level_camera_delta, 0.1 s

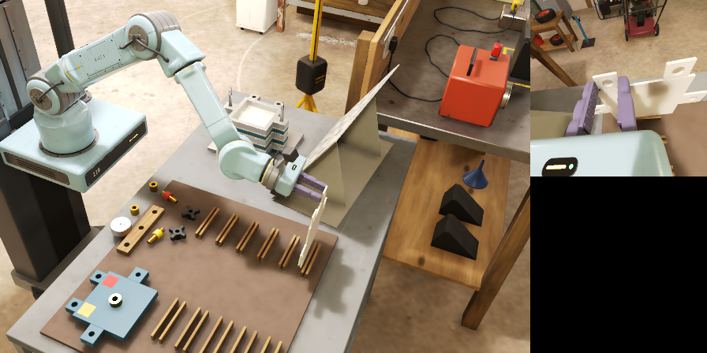R 142 762 802, 91 22 -36, -36 -3 -93, 26. Base. Camera 962, 3 66 75, 100 -4 0

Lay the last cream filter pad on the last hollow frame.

R484456522494485509474 B500500500
